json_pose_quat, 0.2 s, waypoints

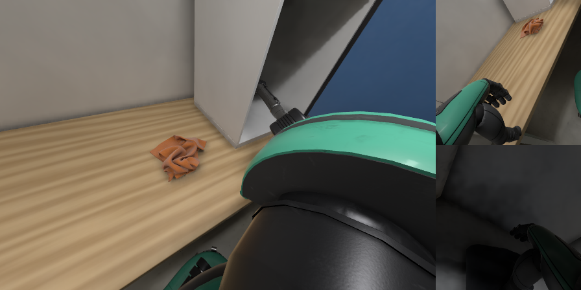R 539 -763 859, 24 -14 -96, 83 -48 28, 96, tips 16 -23 117, 21 110 121, 4 111 123, -13 111 119, -29 109 99. L 289 397 988, 5 -7 -100, -64 76 -8, 53, tips 15 -13 125, 21 -80 125, 4 -81 126, -13 -81 121, -28 -83 110. Base. Head -50 39. Camera 124 -65 1267, 40 -59 -70, -75 -65 12
{"right": {"position": [0.539, -0.763, 0.859], "rotation": [0.121, 0.857, 0.495, 0.072], "gripper": 0.096, "thumb": [0.016, -0.023, 0.117], "index": [0.021, 0.110, 0.121], "middle": [0.004, 0.111, 0.123], "ring": [-0.013, 0.111, 0.119], "little": [-0.029, 0.109, 0.099]}, "left": {"position": [0.289, 0.397, 0.988], "rotation": [0.011, -0.341, 0.939, -0.039], "gripper": 0.053, "thumb": [0.015, -0.013, 0.125], "index": [0.021, -0.080, 0.125], "middle": [0.004, -0.081, 0.126], "ring": [-0.013, -0.081, 0.121], "little": [-0.028, -0.083, 0.110]}, "base": [0.000, 0.000, 0.000], "head": [-0.865, 0.682]}

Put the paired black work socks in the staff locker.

{"right": {"position": [0.539, -0.763, 0.861], "rotation": [0.121, 0.856, 0.497, 0.073], "thumb": [0.017, -0.021, 0.118], "index": [0.021, 0.111, 0.121], "middle": [0.004, 0.112, 0.122], "ring": [-0.013, 0.112, 0.119], "little": [-0.029, 0.108, 0.100]}, "left": {"rotation": [0.009, -0.340, 0.940, -0.040], "thumb": [0.015, -0.012, 0.125], "middle": [0.004, -0.081, 0.125], "ring": [-0.013, -0.081, 0.122]}, "base": [0.000, 0.000, 0.001]}
